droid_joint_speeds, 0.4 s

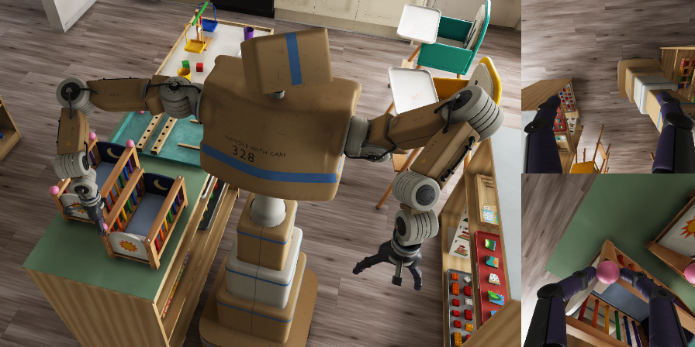R joints 77 82 -106 106 -62 -9 -105, 250 -502 188, 0 0 -100, -80 -60 0, 30, tips 0 -24 146, 0 23 147. L joints -18 146 15 120 -47 37 -118, 324 373 455, 0 0 -100, 0 -100 0, 126, tips 0 75 146, 0 -74 147. Torso joints 698. Base. Camera 916 183 1439, -63 -15 -76, -27 96 4

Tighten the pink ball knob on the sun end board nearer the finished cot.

[0.04, -0.01, -0.04, -0.01, -0.01, 0.01, 0.34, 0.91, 0.000, 0.039, -0.017, 0.000, -0.057, -0.027, 0.00, 0.00, 0.00, 0.00, 0.00, 0.00, 0.00, 0.00, 0.000, 0.000, 0.000, 0.000, 0.000, 0.000, 0.000, 0.000, 0.000, 0.000]
